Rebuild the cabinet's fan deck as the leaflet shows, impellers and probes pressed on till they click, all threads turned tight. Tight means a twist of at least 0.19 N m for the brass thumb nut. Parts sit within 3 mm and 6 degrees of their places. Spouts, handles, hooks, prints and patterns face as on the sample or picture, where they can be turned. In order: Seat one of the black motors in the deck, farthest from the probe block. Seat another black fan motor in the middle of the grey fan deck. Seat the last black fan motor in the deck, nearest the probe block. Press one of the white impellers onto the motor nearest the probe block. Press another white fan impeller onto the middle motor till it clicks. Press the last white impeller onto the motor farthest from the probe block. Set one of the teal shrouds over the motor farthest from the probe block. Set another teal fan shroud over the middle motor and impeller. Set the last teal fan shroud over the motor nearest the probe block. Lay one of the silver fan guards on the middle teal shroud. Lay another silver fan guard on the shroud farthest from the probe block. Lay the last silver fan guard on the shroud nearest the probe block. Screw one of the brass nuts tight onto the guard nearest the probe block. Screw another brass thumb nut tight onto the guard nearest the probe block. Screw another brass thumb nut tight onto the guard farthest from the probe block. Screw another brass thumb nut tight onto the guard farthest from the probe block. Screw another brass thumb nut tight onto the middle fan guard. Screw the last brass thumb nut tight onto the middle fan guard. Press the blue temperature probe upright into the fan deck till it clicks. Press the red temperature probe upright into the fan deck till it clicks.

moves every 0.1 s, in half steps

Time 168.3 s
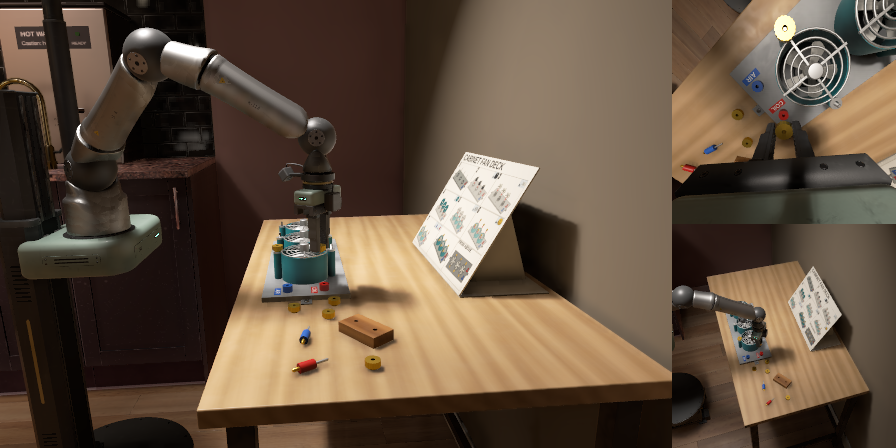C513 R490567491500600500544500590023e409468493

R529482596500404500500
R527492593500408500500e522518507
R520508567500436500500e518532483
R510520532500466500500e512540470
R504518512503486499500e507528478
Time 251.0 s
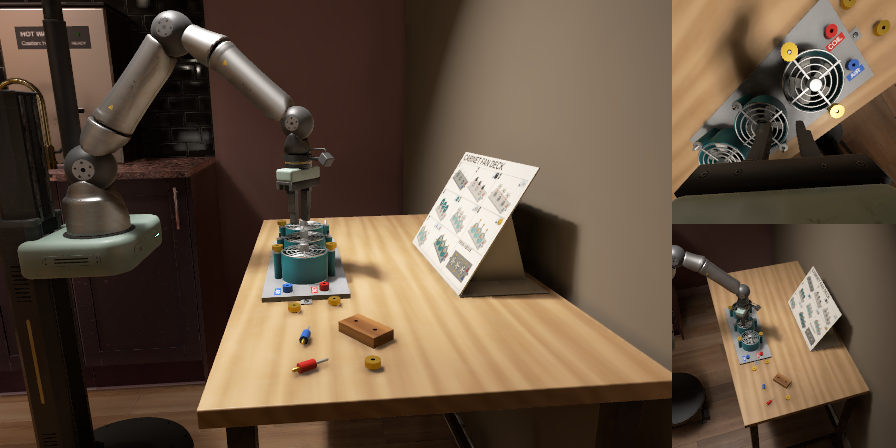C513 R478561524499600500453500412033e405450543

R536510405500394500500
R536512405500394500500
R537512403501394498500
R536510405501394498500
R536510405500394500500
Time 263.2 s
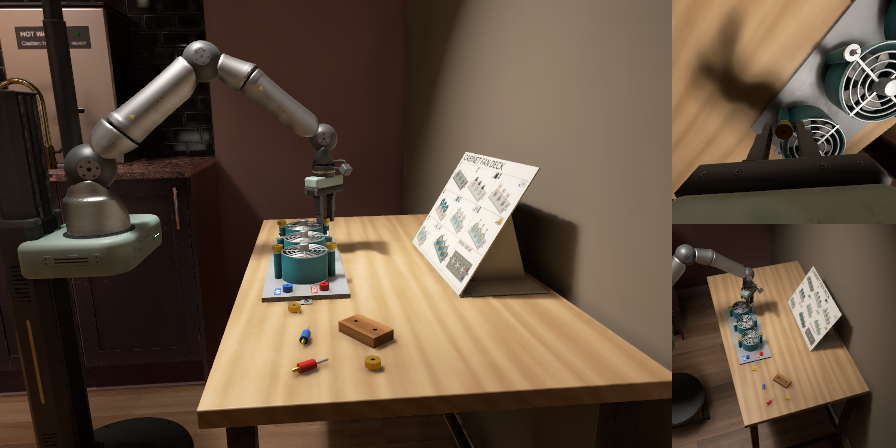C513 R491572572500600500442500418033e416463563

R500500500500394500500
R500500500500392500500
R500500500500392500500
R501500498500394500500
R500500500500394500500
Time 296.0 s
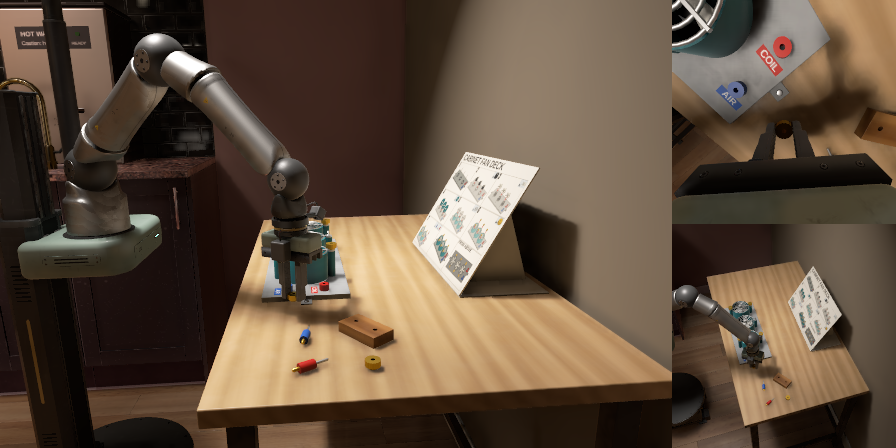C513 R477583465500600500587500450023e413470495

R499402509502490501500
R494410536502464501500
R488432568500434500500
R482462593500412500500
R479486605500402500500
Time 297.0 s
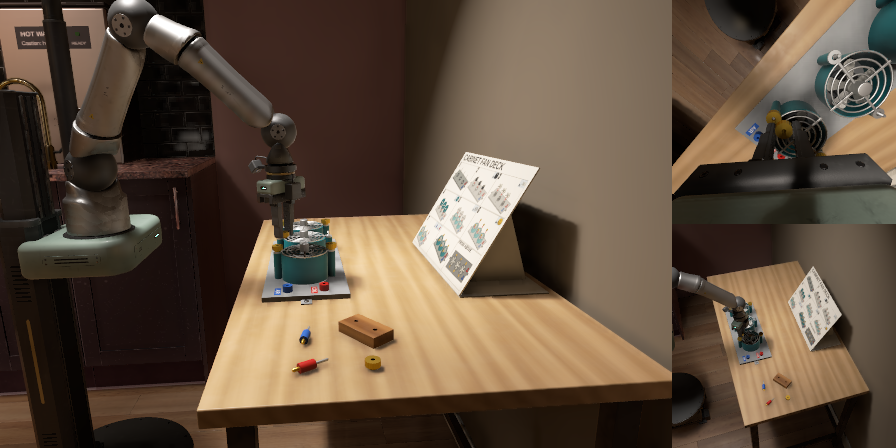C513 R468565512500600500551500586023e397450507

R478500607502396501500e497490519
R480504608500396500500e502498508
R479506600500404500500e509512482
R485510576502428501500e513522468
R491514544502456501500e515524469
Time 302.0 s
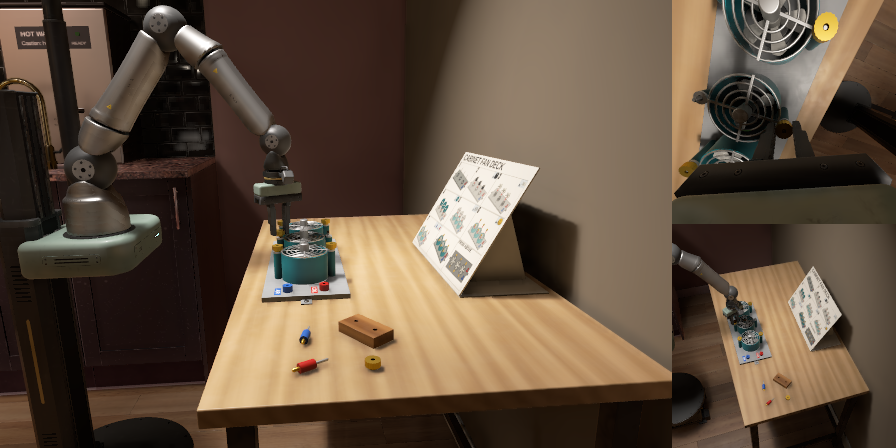C513 R463572538500600500408500461023e401447545

R501500498500606500500
R501500498500608500500
R501500498500608500500
R501500498500608500500
R501500498500608500500
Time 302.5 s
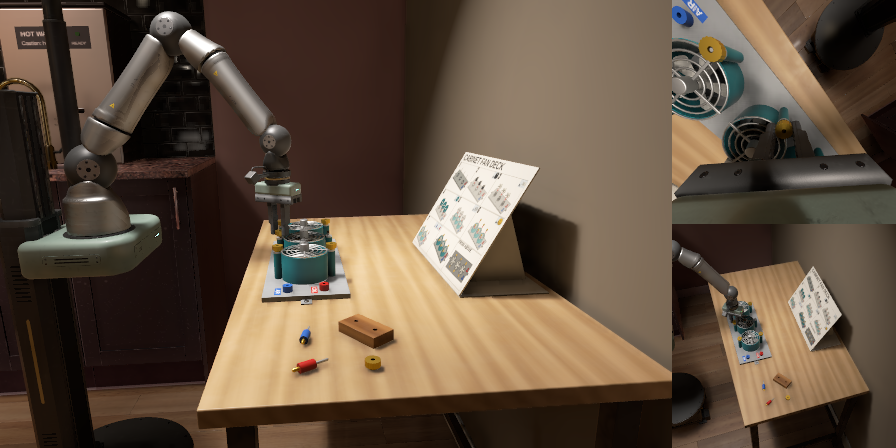C513 R463572538500600500419500558023e401449554

R501500498500608500500
R501500498500606500500
R501500498500606500500
R501502498500608500500
R501502498500600500510e505526560
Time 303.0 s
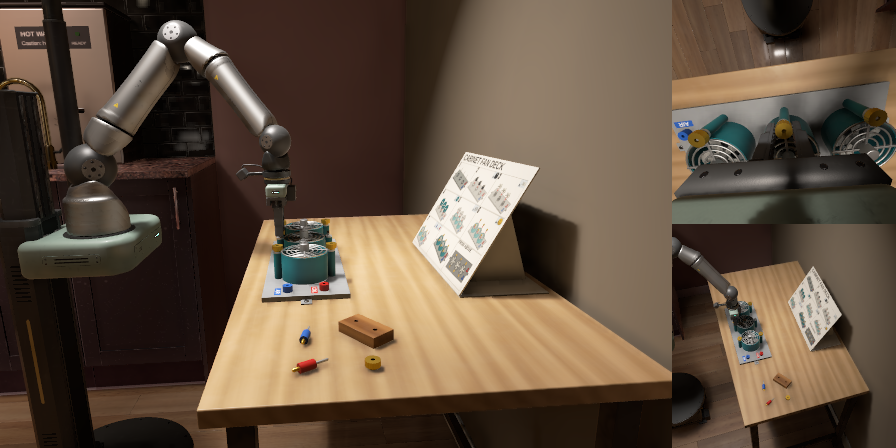C513 R463572538500600500508500600023e401452564

R501502498500562500500
R500502500
hold
R499500502500492500500
R499500502500454500500
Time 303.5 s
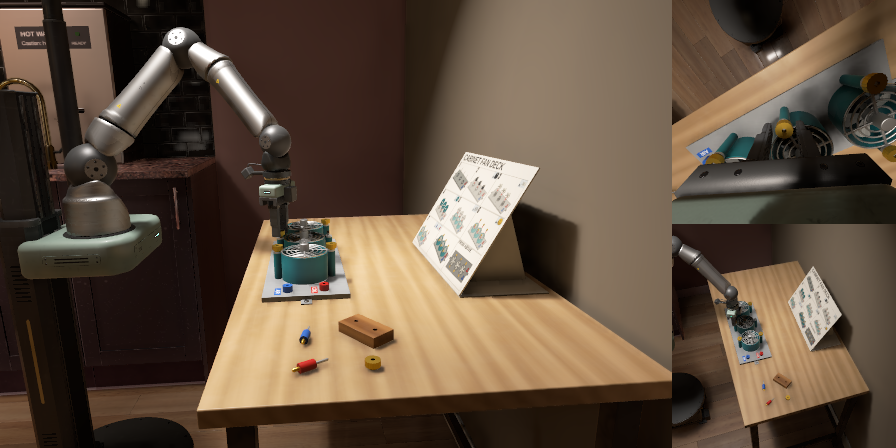C513 R463572538501600500534500594033e402454570

R498500499500414500500
R500500500500396500500
R500500500499392502500
R500500500500392500500
R500500500500394500500
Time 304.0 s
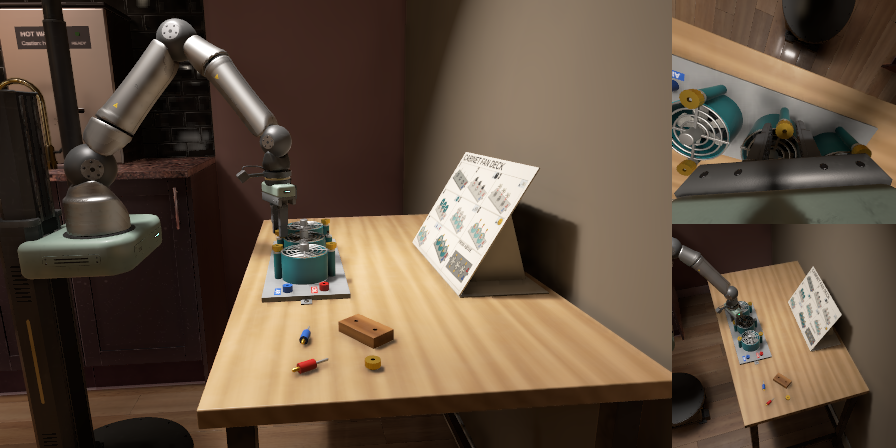C513 R463572538500600500443500582033e401450560

R500500500500394500500
R502500501500392500500
R500500500500392500500
R500500500500392500500
R500500500500394500500
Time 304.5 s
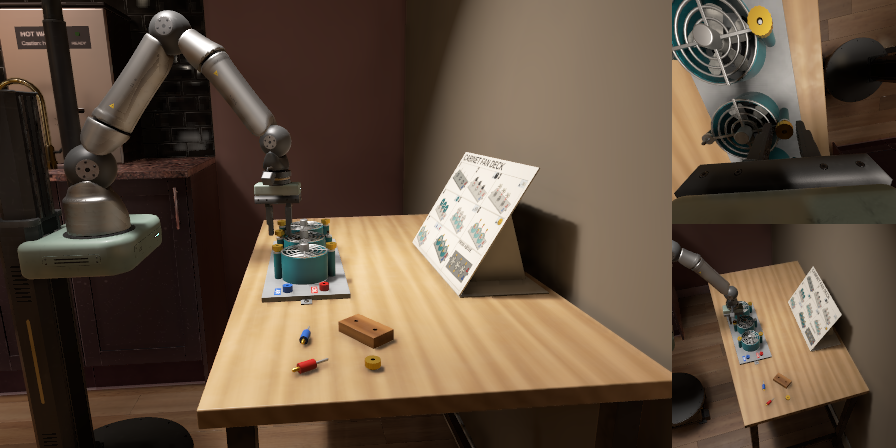C513 R463572538500600500400500493033e401448551

R500500500500394500500
R498500499500392500500
R500500500500392500500
R500500500500394500500
R500500500499394502500
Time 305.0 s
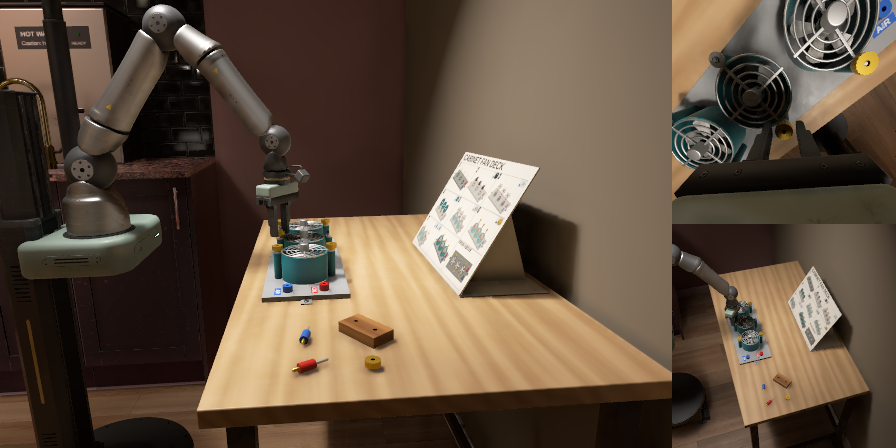C513 R463572538501600500454500411033e401447542

R500500500499392502500
R500500500500392500500
R500500500500394500500
R500500500500394500500
R500500500500392500500
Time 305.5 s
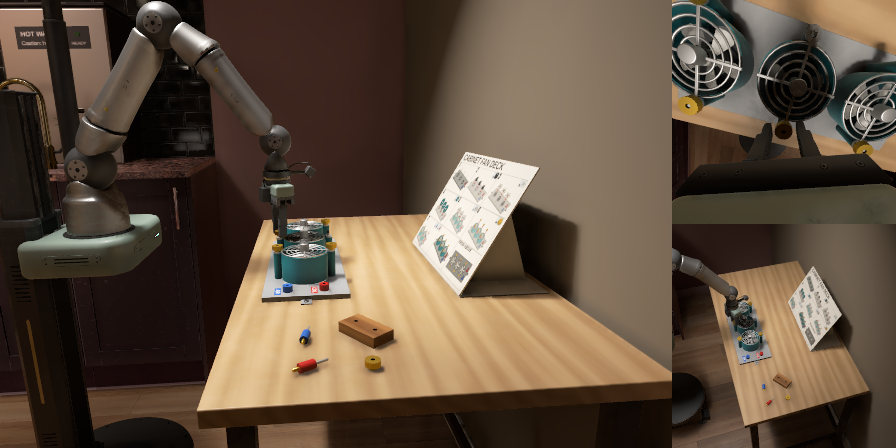C513 R463572538500600500552500415033e401447533

R500500500500392500500
R500500500500394500500
R500500500500394500500
R500500500500392500500
R500500500500392500500
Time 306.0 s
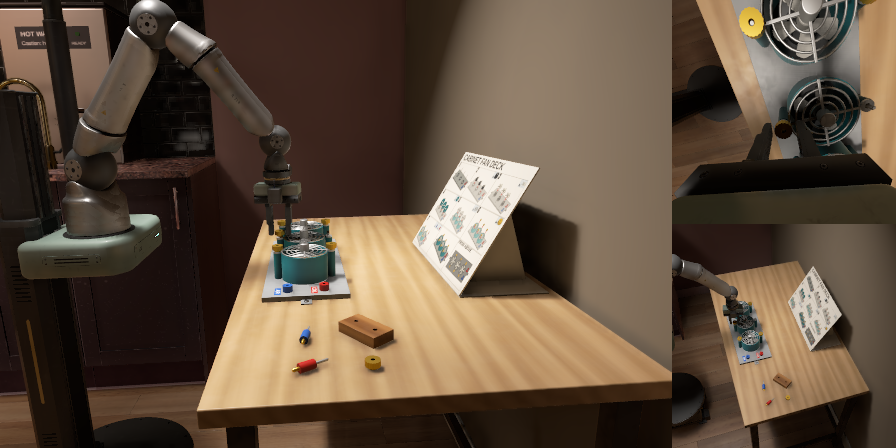C513 R463572538500600500600500501033e401448524

R500500500500394500500
R500500500500394500500
R500500500500392500500
R500500500500392500500
R500502500500394500500
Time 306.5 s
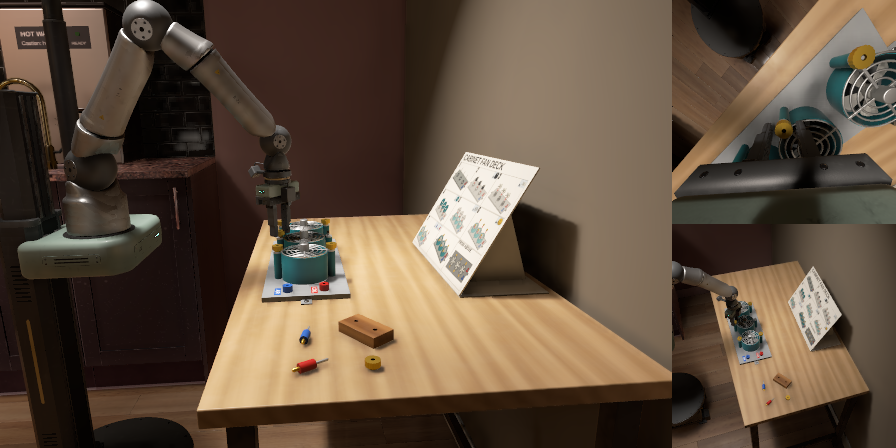C513 R463572538500600500551500586033e402451514

R500500500500394500500
R500500500500392500500
R500500500500400500500
R500502500500438500500e500516469
hold
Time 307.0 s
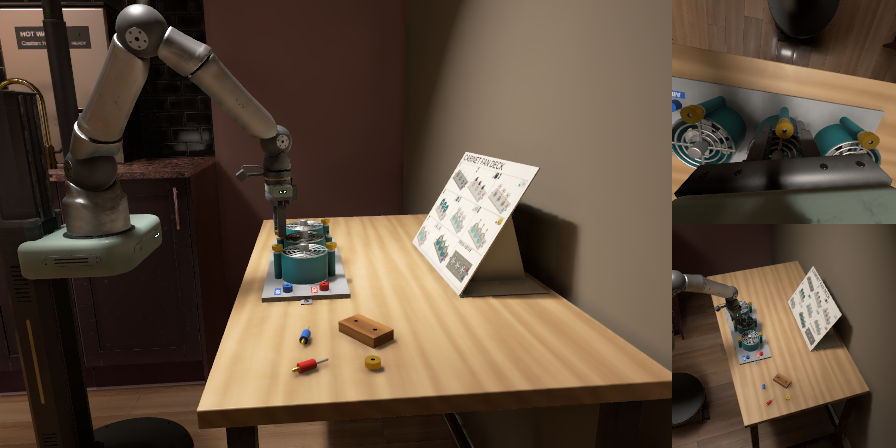C513 R463572538500600500466500594033e402455504

R500500500
R500498500500500500467
R500500500
hold
hold
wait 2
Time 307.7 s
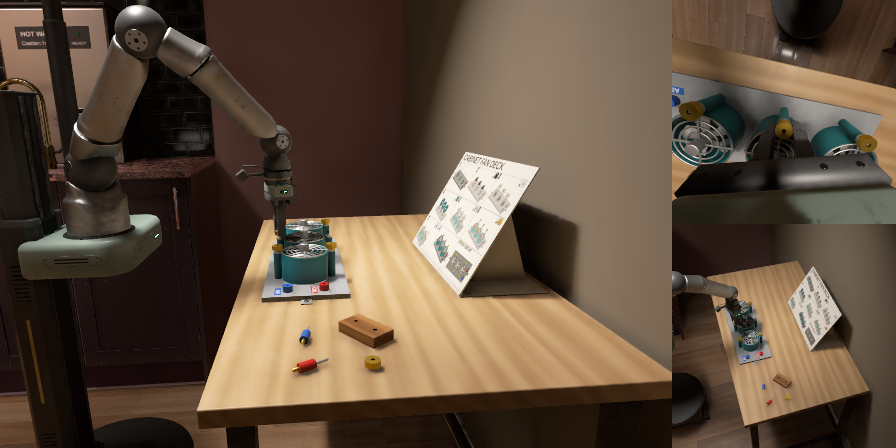C513 R463572538500600500464500593023e402456503

R501500498500546500500
R501500498500592500500
R500500500500608500500
R500500500500610500500
R500500500500608500500
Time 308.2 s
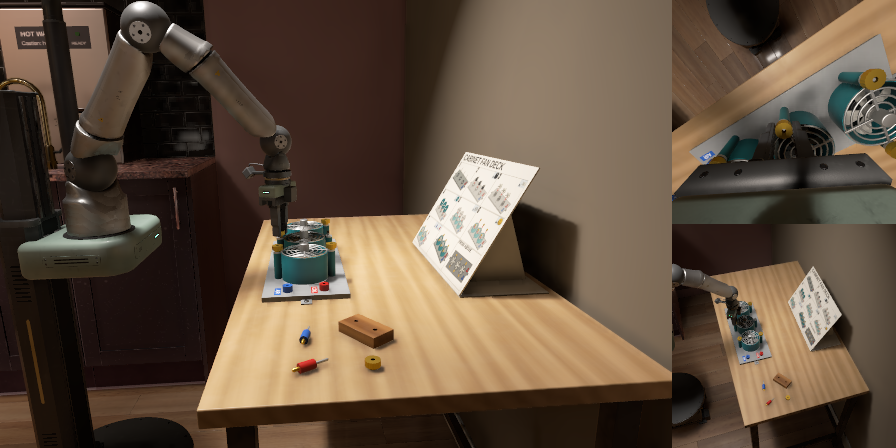C513 R463572538500600500548500588023e402452512

R500500500500608500500
R500500500500608500500
R500500500500606500500
R500500500500606500500
R500502500500608500500
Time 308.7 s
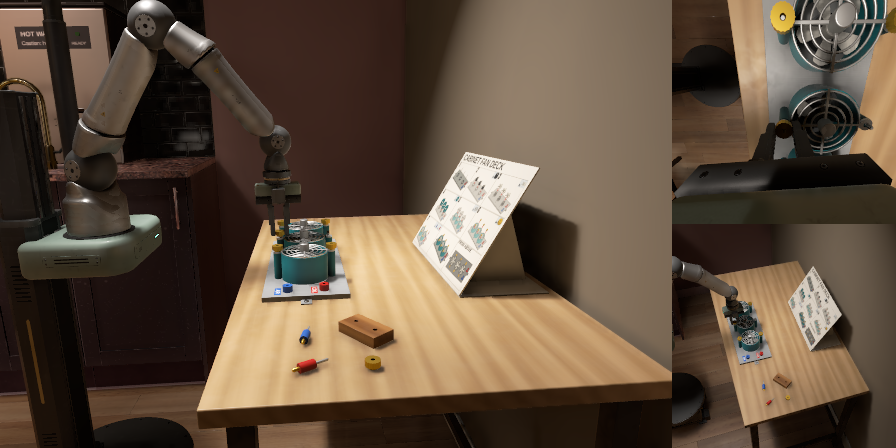C513 R463572538500600500600500504023e401449522

R502502501500608500500
R502502501500606500500
R502502501500608500500
R503502499500608500500
R503502499500608500500
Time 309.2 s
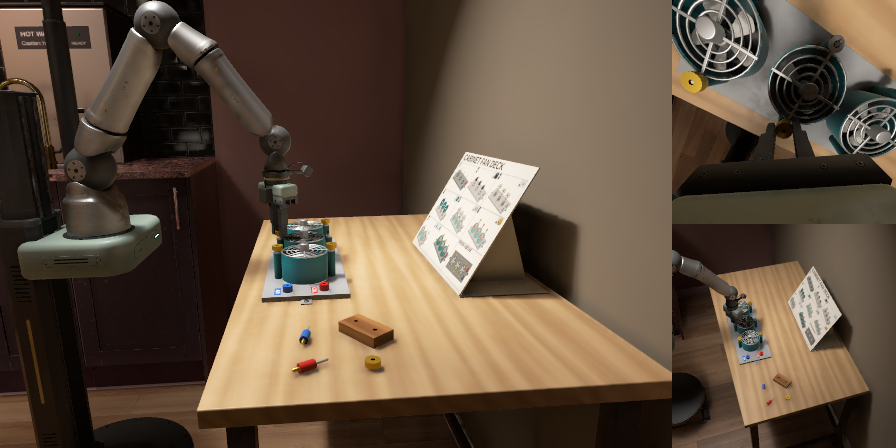C513 R462572538500600500563500423023e401447531

R503502499500606500500
R503502499500606500500
R503502499500608500500
R503502499500608500500
R503502499500608500500
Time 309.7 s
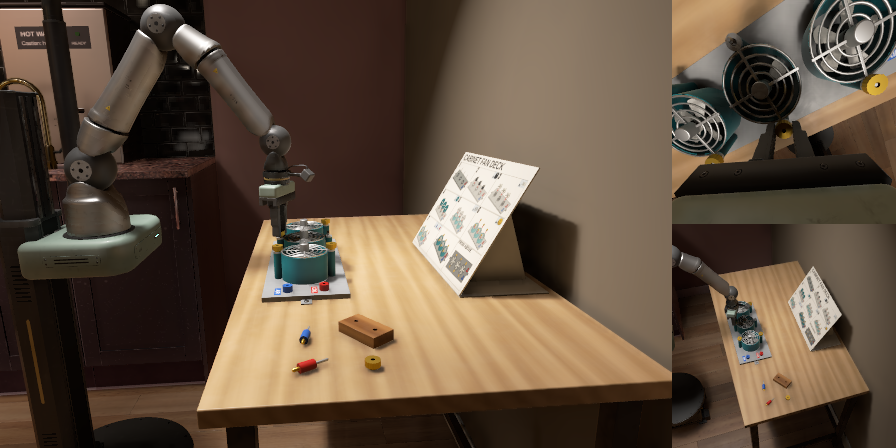C513 R462572538500600500457500410023e401447540

R503502499500608500500
R504502498500606500500
R502502497500606500500
R502502497500608500500
R502502497498608499500
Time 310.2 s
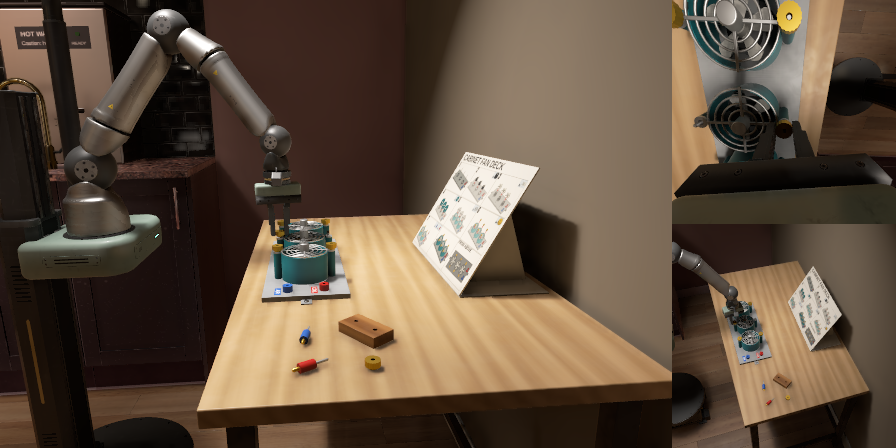C513 R463572538500600501400500490023e401448549

R501502498498608499500
R501502498500608500500
R501502498500606500500
R501502498500606500500
R501502498500608500500
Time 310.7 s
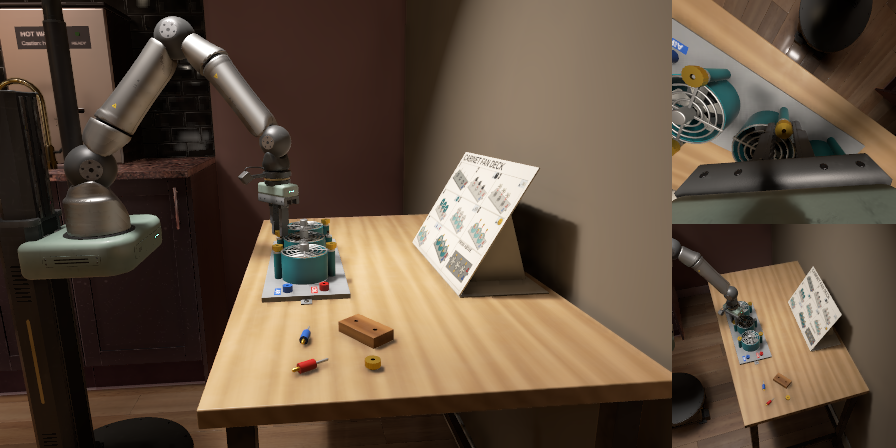C513 R463572538500600501440500580023e401450558

R501502498500608500500
R499502497500608500500
R499502497500606500500
R499502497500600500510e506524551
R500502500500562500500
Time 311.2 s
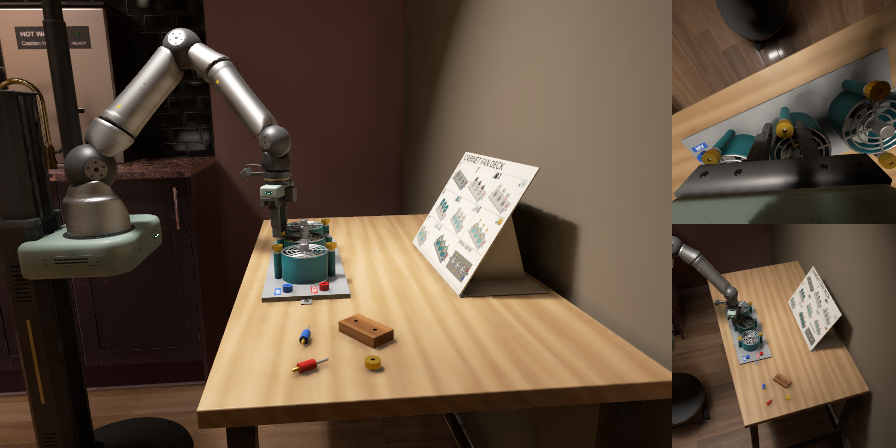C513 R463572538501600500532500595033e402455570

R499502502500520500500
hold
R500500500500492500500
R502500501499454502500
R500500500499414502500
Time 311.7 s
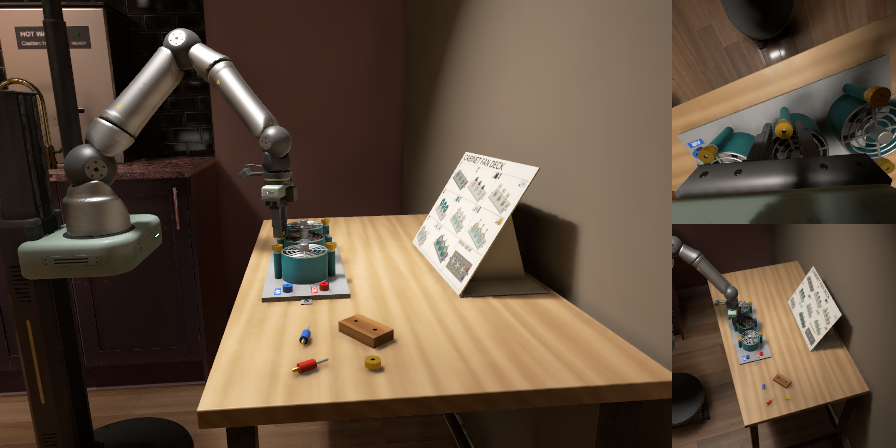C513 R463572538500600500512500599033e402455571

R498500499500396500500
R500500500500392500500
R500500500500392500500
R500500500502392501500
R498500499502392501500
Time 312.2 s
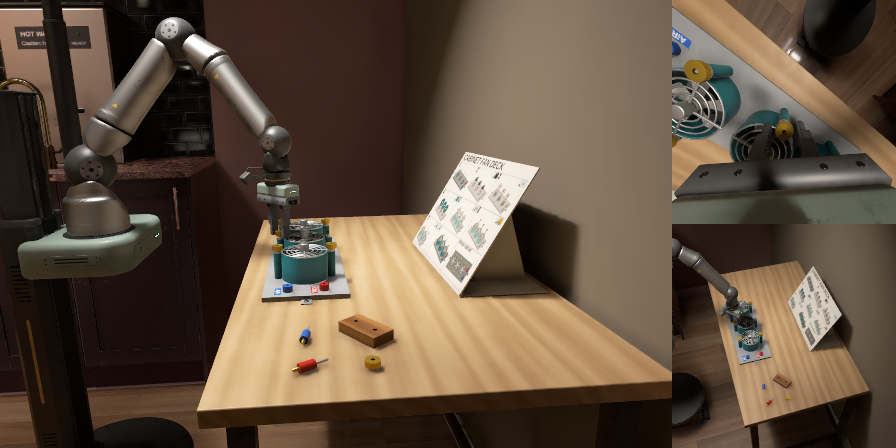C513 R463572538500600500421500561033e402450559

R500500500500394500500
R500500500500394500500
R500500500500392500500
R500500500500392500500
R500500500500394500500
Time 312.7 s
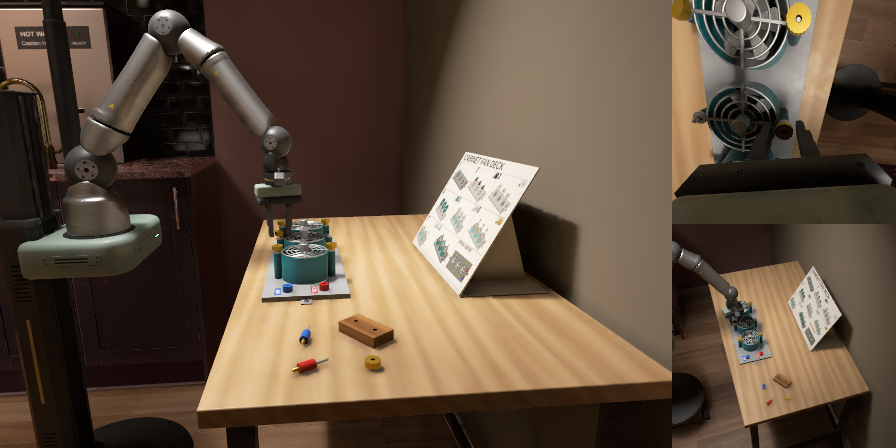C513 R463572538500600500407500464033e401448550

R500500500500394500500
R500500500500392500500
R500500500500394500500
R500500500500394500500
R500500500500392500500
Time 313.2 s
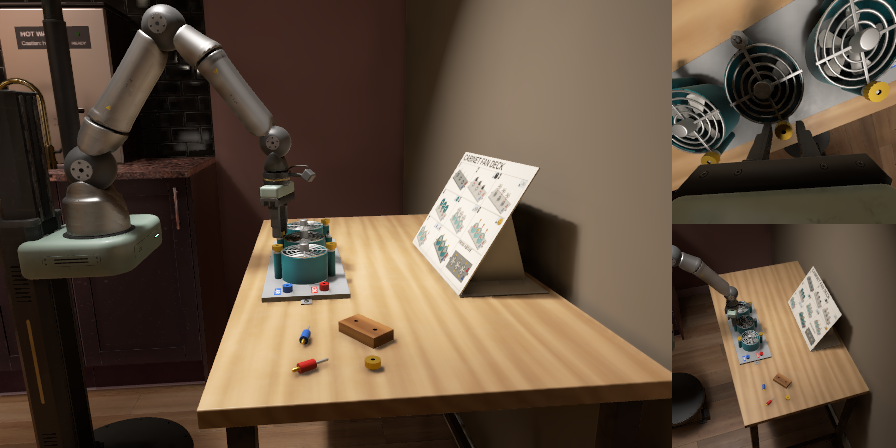C513 R463572538500600500483500401033e401447541

R500500500500392500500
R500500500500394500500
R500500500500394500500
R500500500500392500500
R500500500500392500500
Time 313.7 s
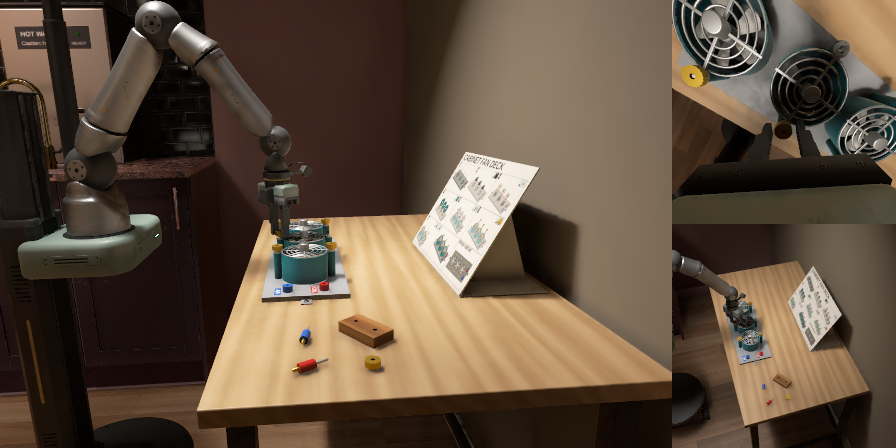C513 R463572538500600500576500435033e401447532

R500500500500394500500
R500500500500394500500
R500500500500392500500
R500500500498392499500
R500500500500392500500
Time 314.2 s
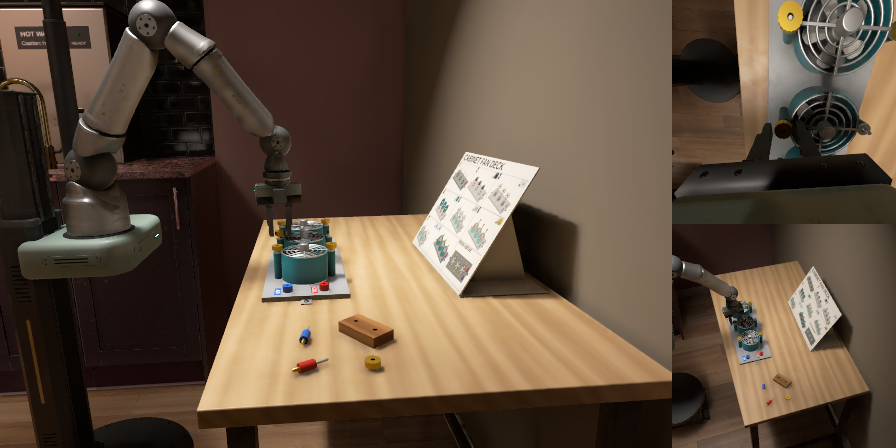C513 R463572538500600500595500531033e401448523

R500502500500394500500
R501502498500394500500
R499500502500392500500
R500500500500392500500
R500500500500394500500
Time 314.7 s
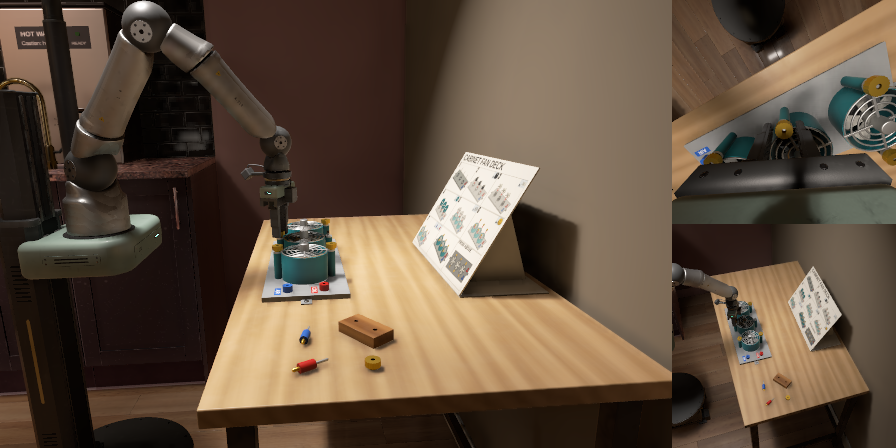C513 R463572538500600500522500598033e402452513

R500500500500394500500
R500500500500400500500e503522450
R500500500500438500500
hold
R499500502500498500500
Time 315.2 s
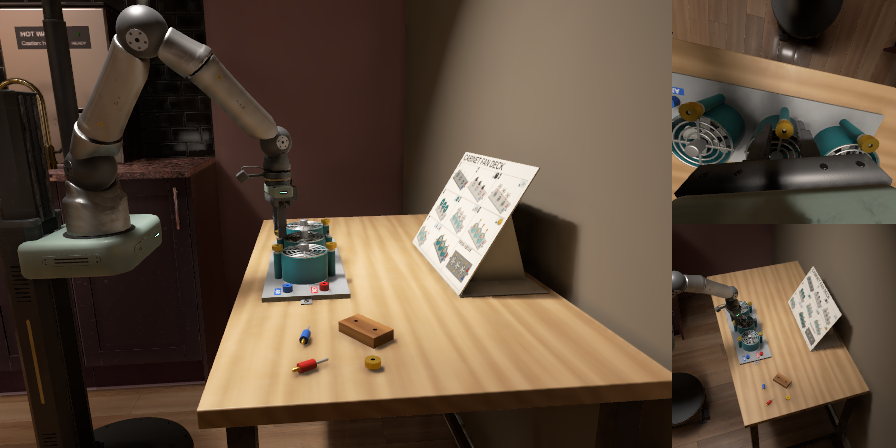C513 R463572538500600500465500594033e402455504

R500500500500500500467
hold
hold
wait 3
R501500498500546500500
R501500498500592500500
